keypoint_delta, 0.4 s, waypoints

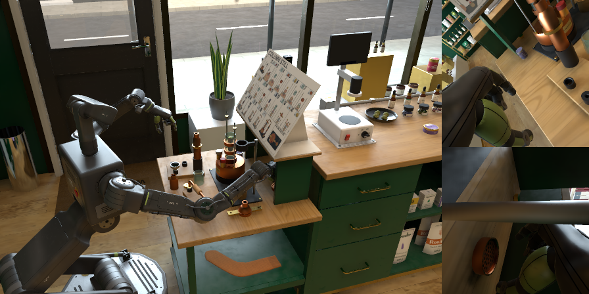R 261 1023 1462, 68 71 17, -14 -10 99, 50, tips 15 2 124, 14 91 125, 6 43 74, -10 40 66, -22 40 60. L -276 901 1726, 17 99 0, -99 17 0, 41, tips 15 -9 124, 15 -85 125, 7 -44 74, -10 -40 66, -22 -40 59. Base. Camera 1074, 0 50 86, 100 1 0

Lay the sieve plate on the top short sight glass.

R498534500499500488490514496t500500500i500500500m500500500r500500500l500500500 L500500500496501500505499500t500501500i500499500m500500500r500500500l500500500 B500500500
